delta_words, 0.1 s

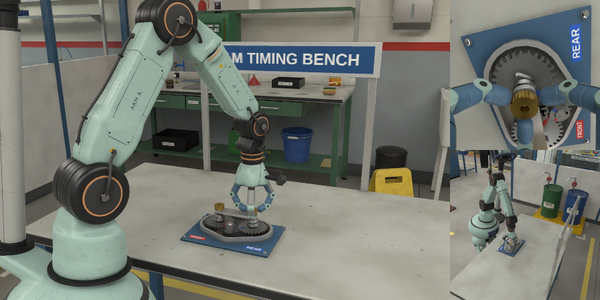R 64 513 1079, 0 100 0, -91 0 -41, 33, tips 0 -24 133, 21 12 132, -21 12 133. Base. Camera 581, -1 29 96, 100 2 0

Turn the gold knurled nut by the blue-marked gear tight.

R right 0 cw 1 close 10t500505500i496498500m505497500
